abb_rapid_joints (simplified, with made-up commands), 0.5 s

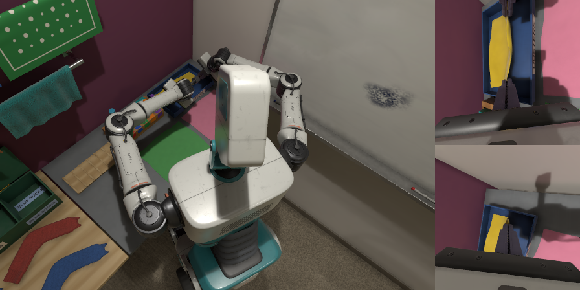R joints 91 37 -95 72 -100 56 -77, 700 -221 798, 52 15 -84, -75 -39 -53, 2. L joints 95 1 -101 74 -117 74 18, 620 -39 798, 57 2 -82, -72 -47 -51, 2. Torso joints 206. Base. Camera -209 239 1799, 44 -30 -85, -46 -89 8
T_ROB_R: MoveAbsJ [91.1,37.3,-94.7,71.9,-99.9,55.8,-77.1], v10, fine, tool0;
T_ROB_R: g_MoveTo 2.5;
T_ROB_L: MoveAbsJ [95.1,1.4,-100.8,73.8,-116.7,73.6,17.5], v10, fine, tool0;
T_ROB_L: g_MoveTo 2.4;
Set_torso [206.1];
Set_base [0.0,0.0,0.0];

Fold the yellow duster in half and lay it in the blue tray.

T_ROB_R: MoveAbsJ [90.3,38.5,-94.8,73.1,-98.8,56.7,-77.2], v40, fine, tool0;
T_ROB_R: g_MoveTo 1.3;
T_ROB_L: MoveAbsJ [94.2,0.4,-100.8,73.6,-115.6,74.3,17.3], v40, fine, tool0;
T_ROB_L: g_MoveTo 0.5;
Set_base [0.0,0.1,0.0];
